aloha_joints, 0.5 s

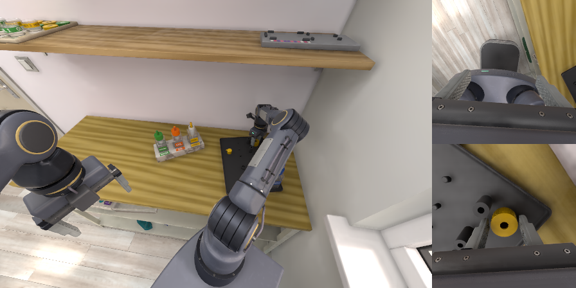R joints 91 48 38 59 -40 64 -44, 214 -748 29, 0 0 -100, -20 -98 0, 50. L joints -58 19 -7 89 -10 88 53, 308 -25 369, 0 0 -100, 0 -100 0, 110. Torso joints 557. Base. Head -54 47. Camera 18 -67 730, 40 -55 -74, -81 -59 0
[-1.016, 0.327, -0.130, 1.549, -0.176, 1.544, 0.916, 1.00, 1.596, 0.846, 0.668, 1.032, -0.690, 1.110, -0.761, 0.45, 0.557, 0.000, 0.000, 0.000, -0.941, 0.827]

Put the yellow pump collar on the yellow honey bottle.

[-1.016, 0.327, -0.130, 1.549, -0.176, 1.544, 0.916, 1.00, 1.597, 0.809, 0.674, 1.032, -0.671, 1.145, -0.767, 0.34, 0.557, 0.000, 0.000, 0.000, -0.939, 0.827]
